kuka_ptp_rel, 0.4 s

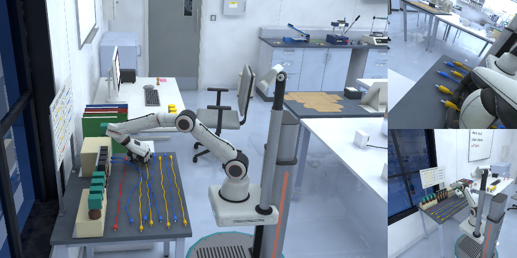R joints 20 46 65 -68 126 122, 567 -317 -3, 0 -24 -97, -100 -1 0, 5, tips 24 48 154, 25 86 157, 9 62 106, -14 57 94, -30 56 85. Torso joints 347. Base. Camera 560 1735 1109, -14 -91 -40, -99 13 4

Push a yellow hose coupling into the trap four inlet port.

GRIP(0.2)
SET_thumb({thumb_x 0.3, thumb_y 3.9, thumb_z -0.1})
SET_index({index_x 0.1, index_y -4.9, index_z -0.1})
